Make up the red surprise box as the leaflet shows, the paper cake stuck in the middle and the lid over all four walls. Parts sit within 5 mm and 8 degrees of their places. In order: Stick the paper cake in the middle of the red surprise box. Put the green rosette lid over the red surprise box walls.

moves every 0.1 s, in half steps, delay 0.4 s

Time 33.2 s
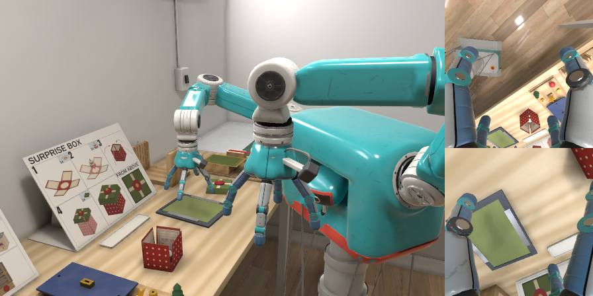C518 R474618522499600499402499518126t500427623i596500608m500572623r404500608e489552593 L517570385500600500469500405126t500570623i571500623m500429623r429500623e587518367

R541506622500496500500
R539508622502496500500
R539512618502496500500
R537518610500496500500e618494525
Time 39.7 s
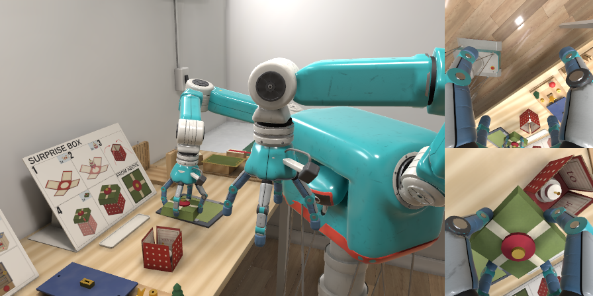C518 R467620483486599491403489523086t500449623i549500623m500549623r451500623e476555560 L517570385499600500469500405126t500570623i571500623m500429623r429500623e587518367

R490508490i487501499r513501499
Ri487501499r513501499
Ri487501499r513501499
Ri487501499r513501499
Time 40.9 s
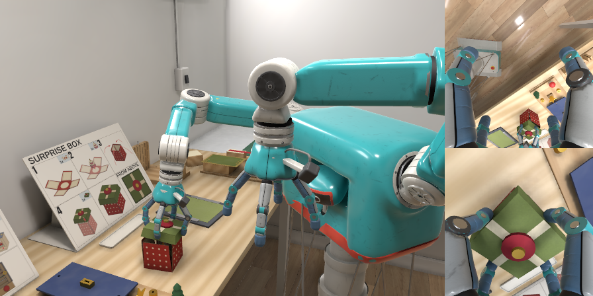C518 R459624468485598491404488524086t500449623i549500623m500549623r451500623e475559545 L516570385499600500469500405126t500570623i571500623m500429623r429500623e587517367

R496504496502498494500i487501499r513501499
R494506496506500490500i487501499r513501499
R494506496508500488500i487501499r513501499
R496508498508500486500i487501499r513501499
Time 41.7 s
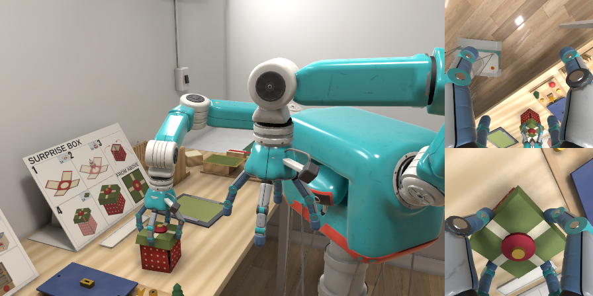C518 R456627466493600496403495523086t500449623i549500623m500549623r451500623e475562540 L516570385500600500469500405126t500570623i571500623m500429623r429500623e587518367

R504508502i487501499r513501499
R502508502i487501499r514501499
R502508500i487501499r514501499
R502506500i487502499r514502499
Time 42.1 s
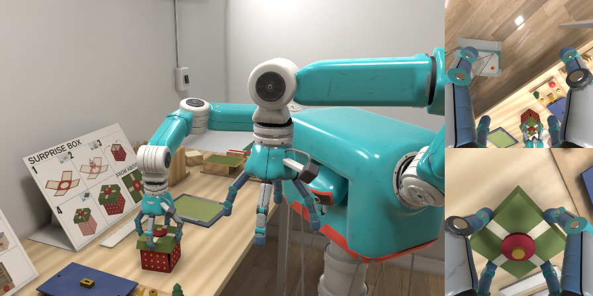C518 R456630466500600499403500523086t500449623i549500623m500549623r450500623e475565536 L516570385500600500469500405126t500570623i571500623m500429623r429500623e587518367

R502496502i487502499r514502499
Ri486502499r514502499
R500498500i486502499r514502499
Ri486502499r514502499
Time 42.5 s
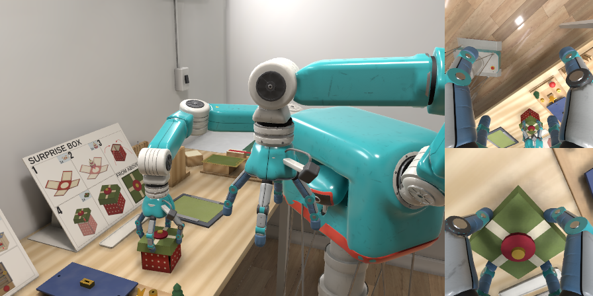C518 R456631467500600499403500523086t500449623i549500623m500549623r450500623e475566536 L517570385499600500469500405126t500570623i571500623m500429623r429500623e587518367

Ri486502499r514502499
Ri486502499r514502499
R502498500t500503500i492501500m500492500r508501500
R502500500t500501500i499500500m500499500r501500500
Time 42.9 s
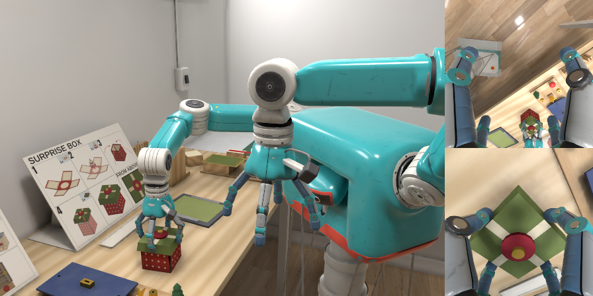C518 R456631467500600500403500523086t500449623i549500623m500549623r450500623e475566537 L517570385500600500469500405126t500570623i571500623m500429623r429500623e587518367

Rt500499500i501500500m500501500r499500500
R502498502t500497500i503500500m500502500r498500500
R502488502t500496500i504500500m500503500r497500500
R502470500t500493500i508500500m500508500r493500500
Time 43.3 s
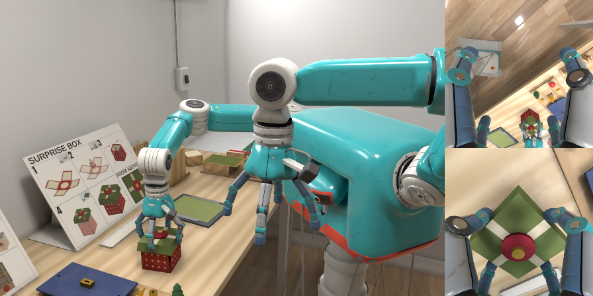C518 R456631467500600499403500523087t500449623i549500623m500550623r449500623e475566537 L517570385500600500469500405126t500570623i571500623m500429623r429500623e587518367

R510442502t500488500i513500500m500514500r487500500
R522414508m500512500r489500500
R540400514m500507500
R560404521e510438530
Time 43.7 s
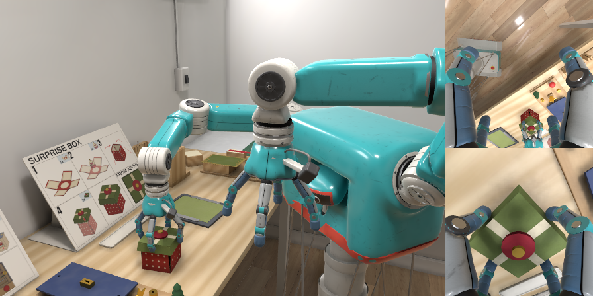C518 R456628467500600499403500523095t500445623i554500623m500553623r446500623e475565537 L516570385500600500469500405126t500570623i571500623m500429623r429500623e587518367

R568426525502500500500
R558454523
R538478514
R516490506
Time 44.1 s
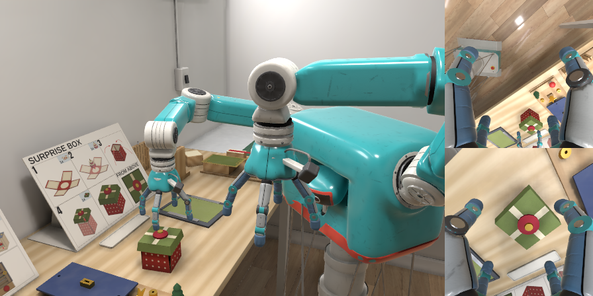C518 R464609470500600499403500523116t500435623i564500623m500564623r436500623e477553542 L516570385500600500469500405126t500570623i571500623m500429623r429500623e587518367

Rt500501500
R502498500
hold
hold
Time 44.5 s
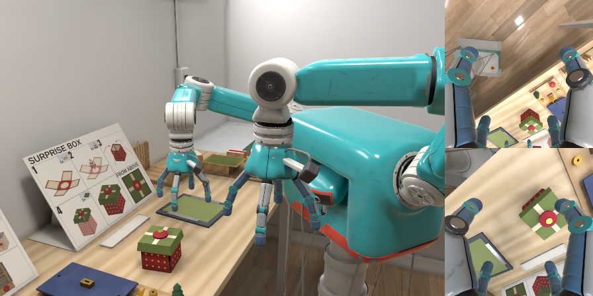C518 R473603473500600500403500523117t500435623i564500623m500565623r435500623e477549546 L516570385500600500469500405126t500570623i571500623m500429623r429500623e587518367

hold
R502498500
R502498498
hold
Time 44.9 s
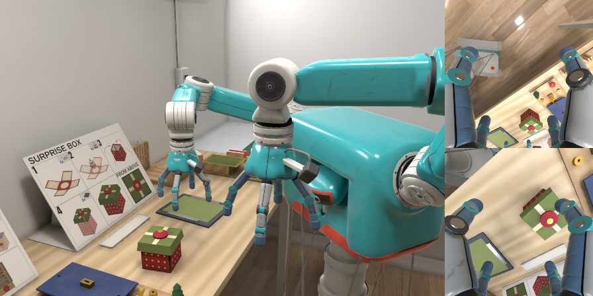C518 R473603473500600500403500523116t500436623i564500623m500565623r435500623e477549546 L516570385500600500469500405126t500570623i571500623m500429623r429500623e587518367

hold
hold
hold
hold
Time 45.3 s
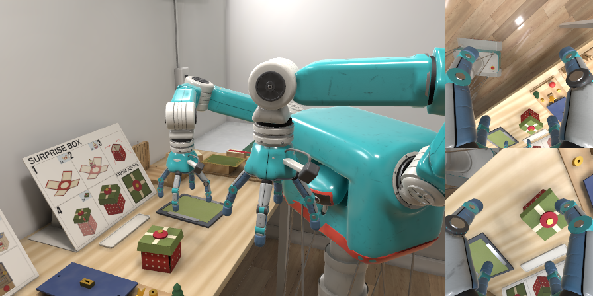C518 R473604473500600500403500523116t500436623i564500623m500565623r435500623e477549545 L517570385500600500469500405126t500570623i571500623m500429623r429500623e587518367

hold
hold
hold
hold
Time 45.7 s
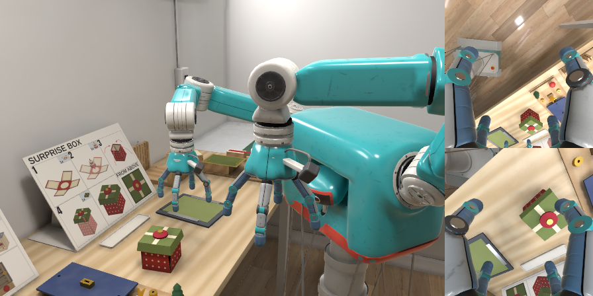C518 R473604473500600500403500523116t500436623i564500623m500565623r435500623e477549545 L517570385500600500469500405126t500570623i571500623m500429623r429500623e587518367

hold
hold
hold
hold
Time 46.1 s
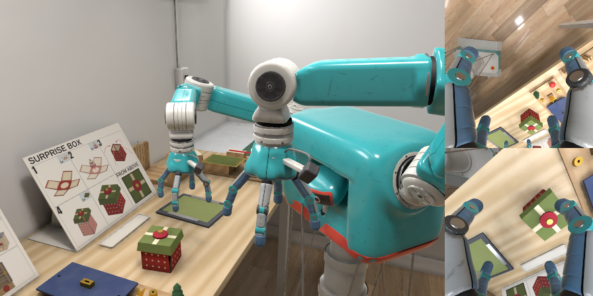C518 R473604473500600500403500523116t500436623i564500623m500565623r435500623e477549546 L517570385500600500469500405126t500570623i571500623m500429623r429500623e587518367

hold
hold
hold
hold
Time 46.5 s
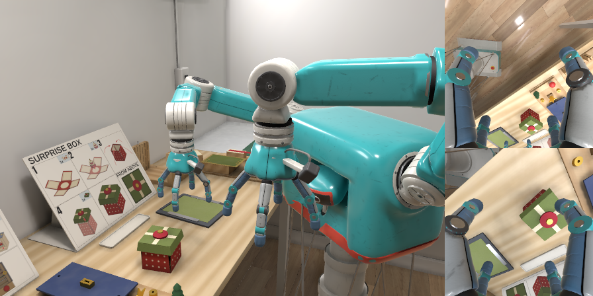C518 R473604473500600500403500523116t500436623i564500623m500565623r435500623e477549546 L517570385500600500469500405126t500570623i571500623m500429623r429500623e587518367

hold
hold
hold
hold
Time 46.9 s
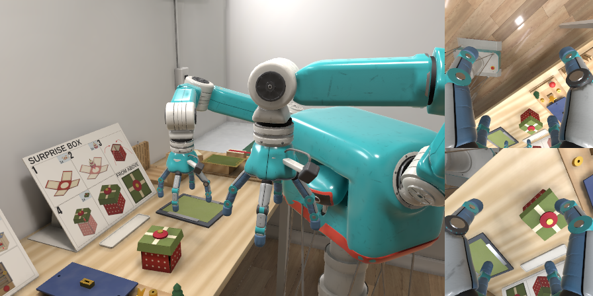C518 R473604473500600500403500523116t500436623i565500623m500565623r435500623e477549546 L517570385500600500469500405126t500570623i571500623m500429623r429500623e587518367

done
